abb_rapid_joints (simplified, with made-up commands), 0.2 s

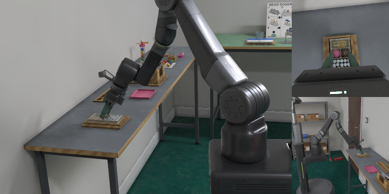R joints 39 48 94 -124 -18 -81, 593 -312 40, 50 -8 -86, -16 -99 0, 46. Torso joints 414. Base. Camera 191 1225 622, 14 -94 -31, -99 -13 -5
MoveAbsJ [39.0,48.4,94.1,-124.1,-17.9,-80.8], v10, fine, tool0;
g_MoveTo 45.7;
Set_torso [413.5];
Set_base [0.0,0.0,0.0];

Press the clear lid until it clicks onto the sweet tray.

MoveAbsJ [39.5,47.6,93.3,-128.7,-19.1,-76.4], v100, fine, tool0;
